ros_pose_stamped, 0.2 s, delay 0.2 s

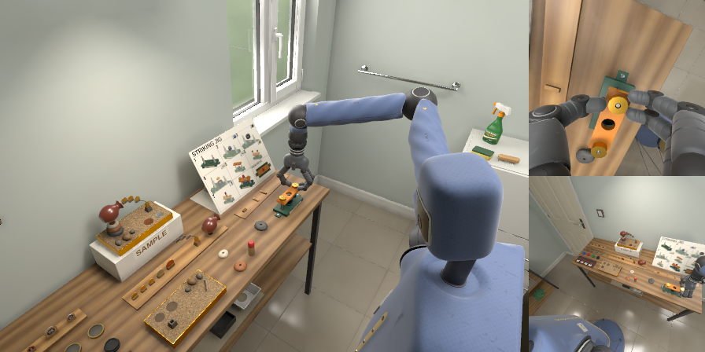R 681 -575 73, 0 0 -100, -97 -25 0, 30, tips 0 -27 158, 15 25 160, -15 26 160. Base. Camera 120 515 995, 45 -68 -58, -83 -55 0
pose: {position: {x: 0.6808, y: -0.5748, z: 0.0734}, orientation: {x: 0.792, y: -0.610, z: -0.001, w: 0.001}}
gripper: {position: 0.0297}
thumb: {thumb_x: 0.0000, thumb_y: -0.0268, thumb_z: 0.1583}
index: {index_x: 0.0152, index_y: 0.0252, index_z: 0.1596}
middle: {middle_x: -0.0152, middle_y: 0.0256, middle_z: 0.1595}
base: {forward: 0.0000, left: 0.0000, turn_left: 0.000}

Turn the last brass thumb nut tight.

pose: {position: {x: 0.6806, y: -0.5741, z: 0.0723}, orientation: {x: 0.953, y: -0.302, z: 0.001, w: -0.002}}
gripper: {position: 0.0215}
thumb: {thumb_x: 0.0000, thumb_y: -0.0218, thumb_z: 0.1583}
index: {index_x: 0.0152, index_y: 0.0212, index_z: 0.1596}
middle: {middle_x: -0.0152, middle_y: 0.0216, middle_z: 0.1595}
base: {forward: 0.0001, left: -0.0001, turn_left: 0.000}
